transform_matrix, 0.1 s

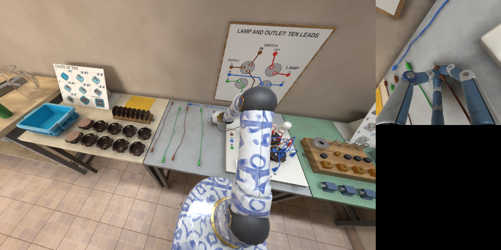R 662 101 18, 62 23 -75, -70 -27 -66, 4, tips 0 -6 142, 13 3 145, -11 3 145. Base. Head 12 52. Camera 14 166 716, 61 12 -78, 20 -98 0
matrix: 0.358 -0.696 0.623 0.662 -0.934 -0.274 0.231 0.101 0.010 -0.664 -0.748 0.018; gripper: 0.004; thumb: 0.000 -0.006 0.142; index: 0.013 0.003 0.145; middle: -0.011 0.003 0.145
base: 0.000 0.000 0.000
head: 0.202 0.900

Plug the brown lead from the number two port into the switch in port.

matrix: 0.358 -0.695 0.623 0.663 -0.934 -0.277 0.228 0.101 0.014 -0.663 -0.748 0.029; gripper: 0.005; thumb: 0.000 0.003 0.137; index: -0.013 -0.007 0.128; middle: 0.013 -0.007 0.128
